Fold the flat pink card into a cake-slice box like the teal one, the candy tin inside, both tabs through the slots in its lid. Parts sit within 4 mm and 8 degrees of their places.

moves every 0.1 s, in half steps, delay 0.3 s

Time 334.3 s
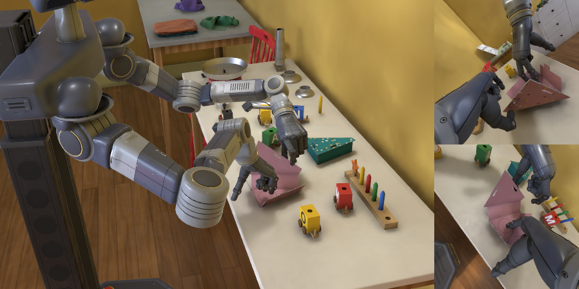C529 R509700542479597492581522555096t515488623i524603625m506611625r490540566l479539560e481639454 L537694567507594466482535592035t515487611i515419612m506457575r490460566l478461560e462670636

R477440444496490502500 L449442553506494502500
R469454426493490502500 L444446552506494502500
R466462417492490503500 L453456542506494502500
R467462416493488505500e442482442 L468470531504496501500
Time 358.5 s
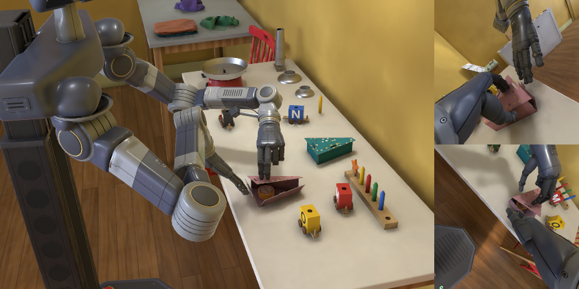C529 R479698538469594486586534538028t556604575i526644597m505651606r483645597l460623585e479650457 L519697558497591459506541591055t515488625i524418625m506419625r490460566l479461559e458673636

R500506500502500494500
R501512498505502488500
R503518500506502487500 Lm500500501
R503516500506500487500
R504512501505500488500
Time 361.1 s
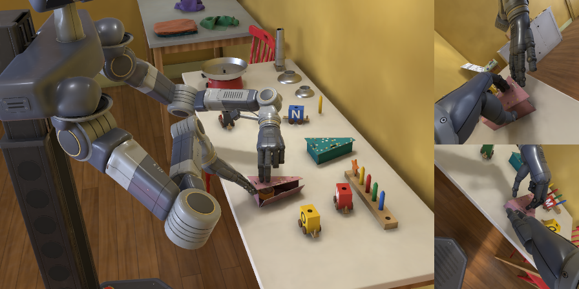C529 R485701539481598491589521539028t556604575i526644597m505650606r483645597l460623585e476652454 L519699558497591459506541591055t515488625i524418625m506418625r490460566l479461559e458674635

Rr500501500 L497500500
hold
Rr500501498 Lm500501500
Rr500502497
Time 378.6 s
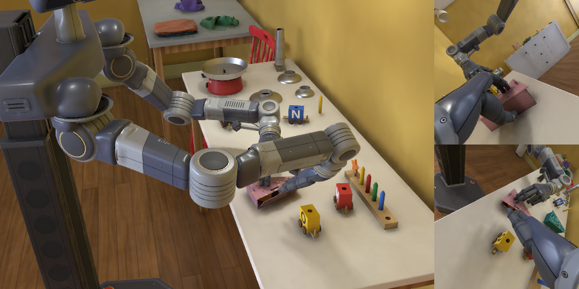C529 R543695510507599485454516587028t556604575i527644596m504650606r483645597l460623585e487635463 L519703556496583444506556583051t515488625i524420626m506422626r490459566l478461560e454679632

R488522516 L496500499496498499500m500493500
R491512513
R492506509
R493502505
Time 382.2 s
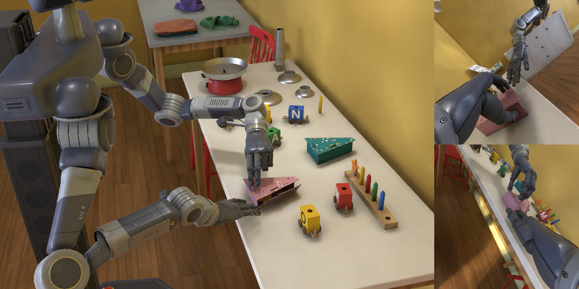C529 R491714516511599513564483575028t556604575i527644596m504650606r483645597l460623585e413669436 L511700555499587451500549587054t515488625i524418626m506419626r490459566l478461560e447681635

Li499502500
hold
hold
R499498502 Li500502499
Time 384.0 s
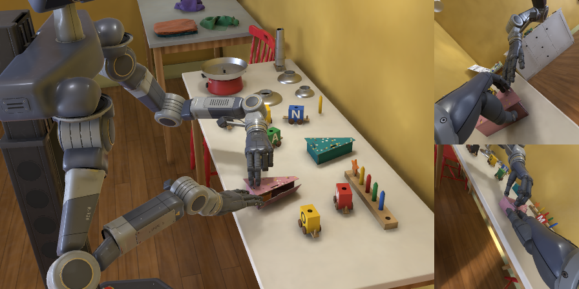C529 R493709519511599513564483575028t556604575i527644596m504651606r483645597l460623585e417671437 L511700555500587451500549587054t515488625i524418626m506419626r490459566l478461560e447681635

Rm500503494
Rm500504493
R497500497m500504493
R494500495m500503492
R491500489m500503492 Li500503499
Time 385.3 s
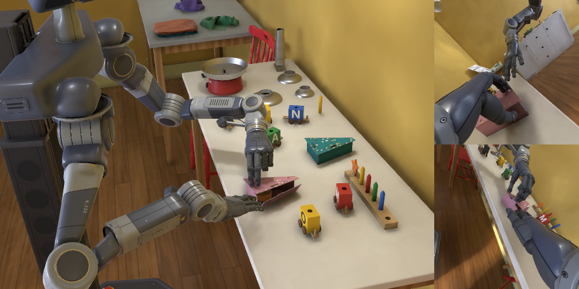C529 R494708509507599509553489584031t556604575i527644596m505656598r483645597l460623585e419662430 L511700555500587451500549587054t515488625i524419625m506419625r490459566l478461560e447681635

R546490484490466502500 L511496502503500500500i500500501m500500501
R551490493490466502500 L514496502503500500500i500499501
R554492499490466502500 L514498502503500500500i500499500
R554494502492466501500 L511500502
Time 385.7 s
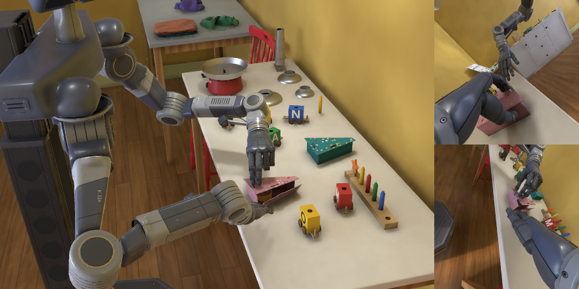C529 R504706501501600501527498596030t556604575i527644596m505654601r483645597l460623585e438652428 L513700555499588453500547588054t515488625i524420625m507418625r490459566l478461560e449680635

R554492502490466499500 L507502501498498499500
R553494506490466499500e581474538 L506504500494498498500
R553496512493466499500e577478545 L504504501493500499500
R555500519496464499500e578482557 L502504501494500500500
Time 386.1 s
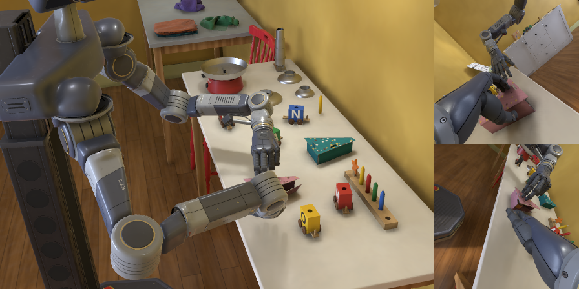C529 R514705500500600495504504600030t556604575i527644596m505654601r483645597l460623585e451650432 L516700555499589454500546589054t515488625i524419625m507418626r490459566l478461560e452679635

R556504527497464500500 L502502501496500502500
R558506534497466500500 L502502501497500500500m499501499
R557508536498466499500 L499500502
R549508535498468499500
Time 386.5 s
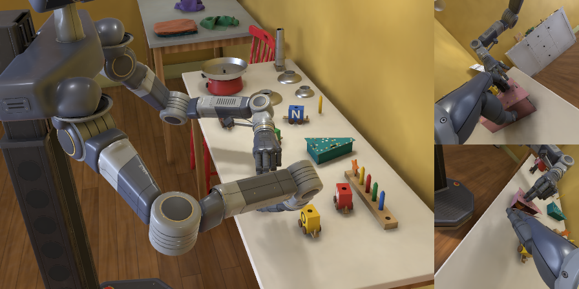C529 R527705503502600491476509597030t556604575i527644596m505654601r483645597l460623585e469645442 L517701555500587450499550587055t515488625i524419625m507418626r490459566l478461560e451679634

R541508532497472497500
R526506528498480496500
R507506522498490499500
R494506516500496500500
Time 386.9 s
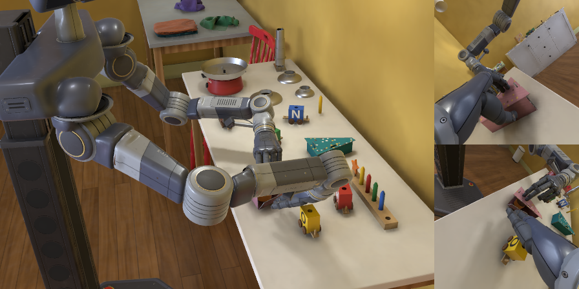C529 R539707511504600491453510588030t556604575i527644596m505654601r483645597l460623585e484643460 L517701555500586450499550586054t515488625i524419625m506419625r490459566l478461560e451680633

R491504511 Lm500500501
R493502505 L498498499
hold
hold
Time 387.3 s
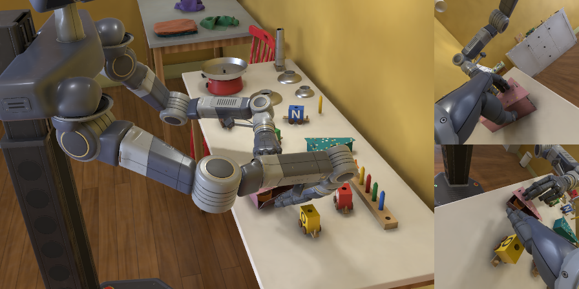C529 R541708516505599491446510584030t556604575i527644596m505654601r483645597l460623585e488642469 L517701555500586450499550586054t515488625i524419625m506419625r490459566l478461560e451680633

hold
R496498502 Lm501500500
R496496505
R495494506
R492494509 Lm500500499
R492494509e504490501
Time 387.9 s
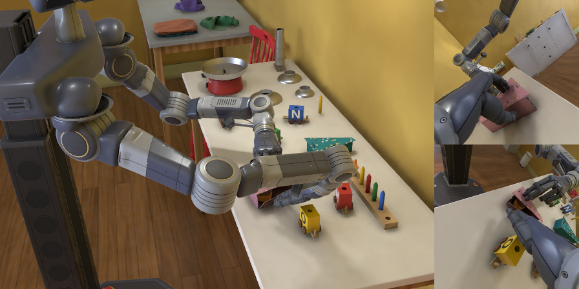C529 R541708516506599491446511584030t556604575i527644596m505654602r483645597l460623585e487643469 L517701555500586450499550586054t515488625i524419625m506419626r490459566l478461560e451680633

R493494508e500492500
R492492506
R491494508 Lm500500501
R493496508
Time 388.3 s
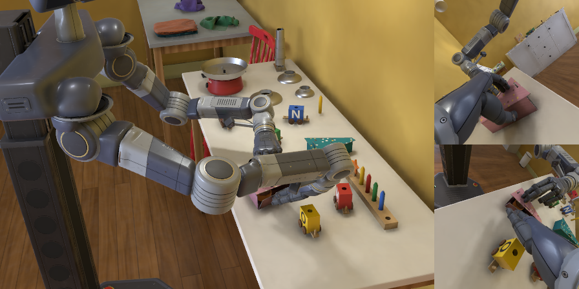C529 R540707518506599491446511584030t556604575i527644596m505653602r483645597l460623585e488642468 L517701555500586450499550586054t515488625i524419625m507419625r490459566l478461560e451680633

R495496506
R493496505
R495498503
hold
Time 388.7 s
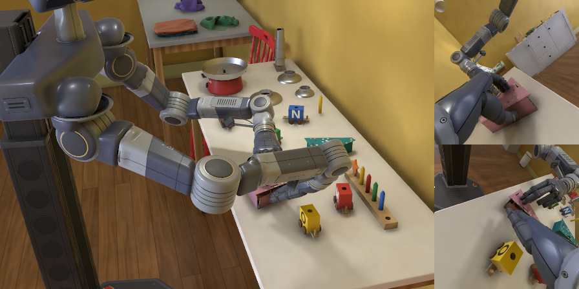C529 R539706519506599491446511584030t556604575i527644596m505653602r483645597l460623585e487642468 L517701555500586450499550586054t515488625i524419625m507419625r490459566l478461560e451680633

hold
hold
R497498500m499501499 Lm499500499
R496498502
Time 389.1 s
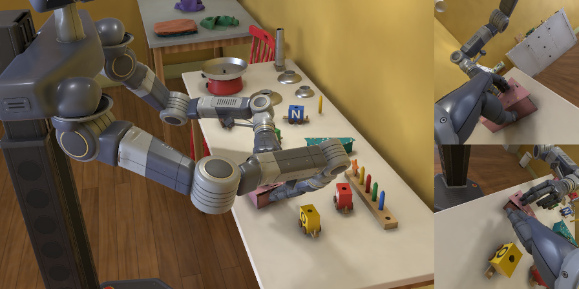C529 R538706520506599491446511584030t556604575i527644596m505653602r483645597l460623585e487642467 L517701555500586450499550586054t515488625i524419625m507419626r490459566l478461560e451680633

hold
hold
Lm501500501
hold
hold
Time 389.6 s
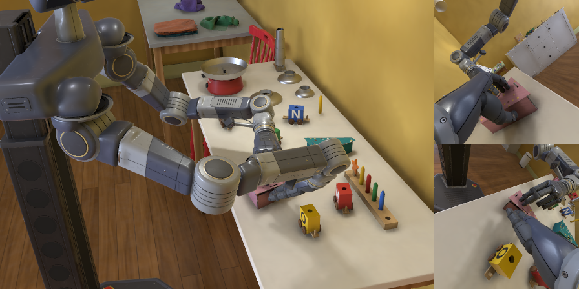C529 R538706520506599491446511584030t556604575i527644596m504653602r483645597l460623585e487642467 L517701555500586450499550586054t515488625i524419625m506419625r490459566l478461560e451680633

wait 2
L497500500
Rm501500500 L497502500
L497504500
L498506499m499500499
L498506499
hold
L499502502m500501500
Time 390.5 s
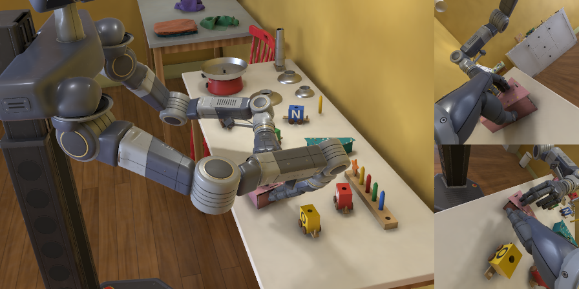C529 R538706520506599491446511584030t556604575i527644596m504653602r483645597l460623585e487642467 L517701555500586450499550586054t515488625i524419625m507418626r490459566l478461560e451680633

hold
Lm500502500
hold
Lm500503500
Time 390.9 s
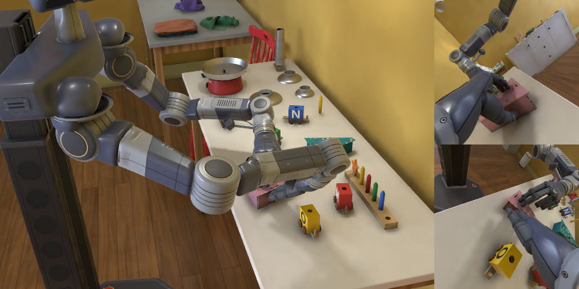C529 R538706520506599491446511584030t556604575i527644596m505653602r483645597l460623585e487642467 L517702555500586450499550586055t515488625i524419625m506417625r490459566l478461560e451680633

R498500499
L498502499
R500500497m500501499 L497504500m500503501
R501500496 L497506500
R504496493 L497506500m500503500
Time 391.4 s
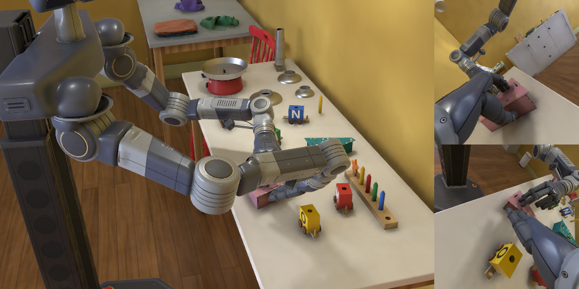C529 R538706520506599491446511584030t556604575i527644596m505653602r483645597l460623585e487642467 L517702555500586449499551586055t515488625i524419625m506418625r490459566l478461560e451680633

R506492487m500499500 L498506499
R513482479m500499501 Lm500503499
R517472475 L497504500m500504500
R518456473
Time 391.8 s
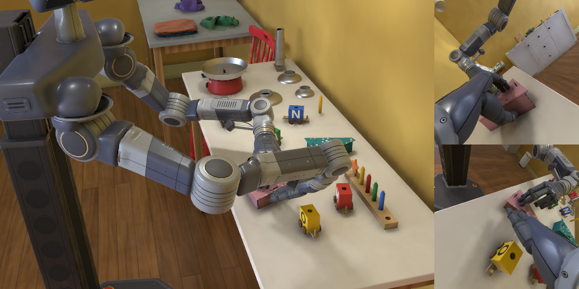C529 R539706519506599491446511584030t556604575i527644596m505654601r483645597l460623585e487642468 L517703555500586449499551586055t515488625i524419625m506418626r490459566l478461560e451680633

R518444473 L498504499
R518438473
R515440476e508464507 Lm500505500
R510452482e506468505
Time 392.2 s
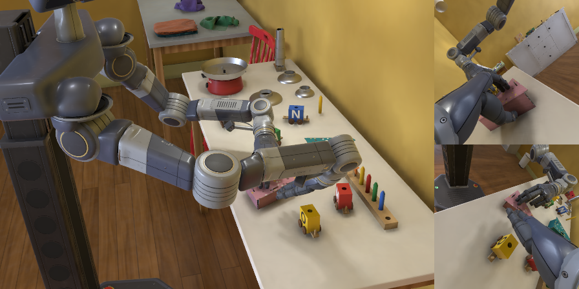C529 R543699513506599491446510584030t556604575i527644596m505653602r483645597l460623585e488639468 L517703555500586449499551586055t515488625i524419625m506417626r490459566l478461560e450681633

R505468488
R502486494 Lm500505499
Lm500506499
hold
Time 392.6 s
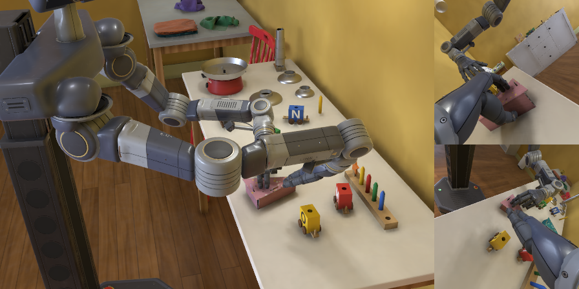C529 R546687508506599491446510584030t556604575i527644596m505653602r483645597l460623585e490632468 L517703555500586449499551586055t515488625i524419625m506418626r490459566l478461560e450681633

L497504500
hold
R497498500
Lt500509499i500491500m500497500
L497502500t500518499i500484500m500487500
L497500500m500485500
L499492502t500509500m500486500
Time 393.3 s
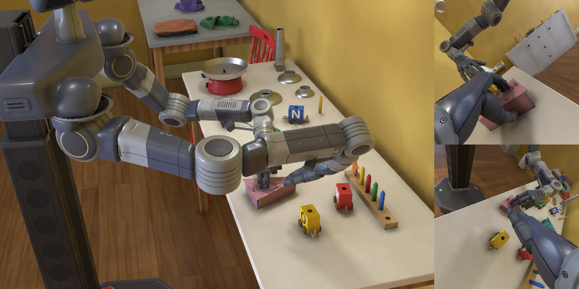C529 R547686508506599491446511584030t556604575i527644596m505653602r483645597l460623585e490631468 L517703555500586449499551586055t515488625i524419625m506418625r490459566l478461560e450681633

L498484506t500501500m500495500
L498480509
L498470511501500498500m500501500
L498456517503500500500m500501500e511480520
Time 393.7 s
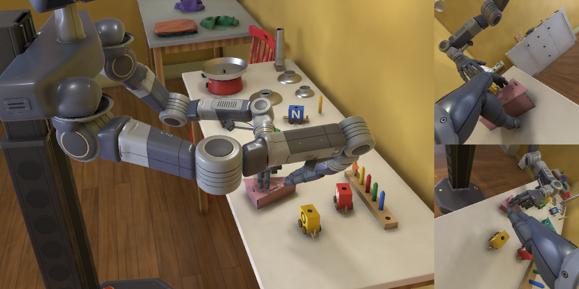C529 R547686508506599491446511584030t556604575i527644596m505653602r483645597l460623585e490631468 L517703555500586450499550586087t515505624i524403625m507402625r490459566l478461560e451680633

L497444521508500499500
L498434527513500500500
L498430530516500500500
L496432529517500502500
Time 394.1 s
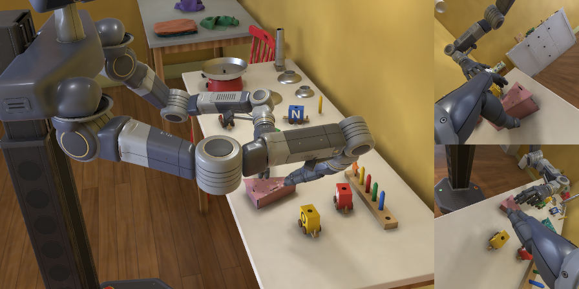C529 R547686508506599491446511584030t556604575i527644596m505653602r483645597l460623585e490631468 L517695559500587451499549587086t515503624i524403625m507403625r490459566l478461560e451678636

L498442524516500500500
L498458517510500501500e518466518
L498476509506500500500e511478512
hold
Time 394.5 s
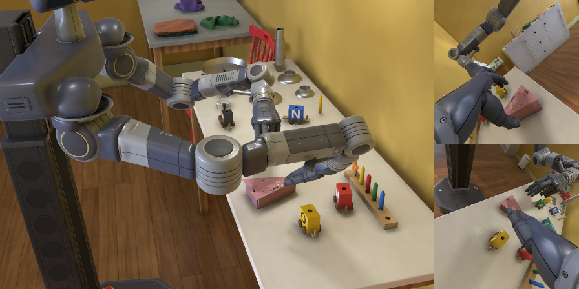C529 R547686508506599491446511584030t556604575i527644596m505653602r483645597l460623585e490631468 L517679566500593464499536593085t515503624i524403625m507403625r490459566l478461560e457668643

hold
L497500500
hold
hold
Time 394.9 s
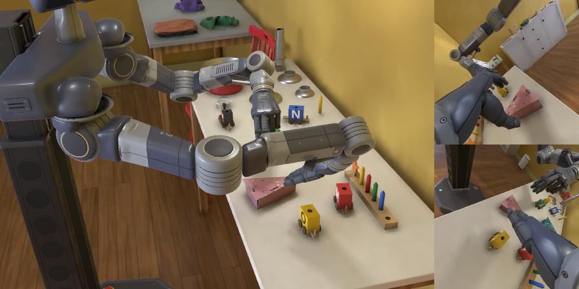C529 R547686508506599491446511584030t556604575i527644596m505653602r483645597l460623585e490631468 L517676567500594466499534594085t515503624i524403625m507403625r490459566l478461560e458665644

hold
hold
hold
hold
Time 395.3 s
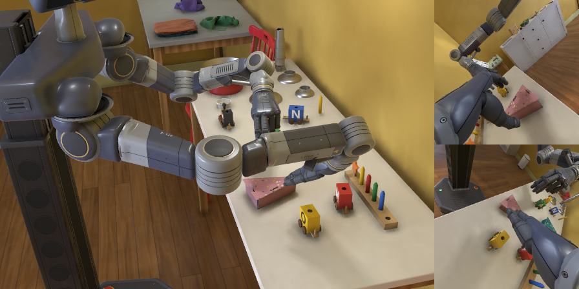C529 R547686508506599491446511584030t556604575i527644596m505653602r483645597l460623585e490631468 L517676567500594466499534594085t515503624i524403625m507403625r490459566l478461560e458665644

hold
hold
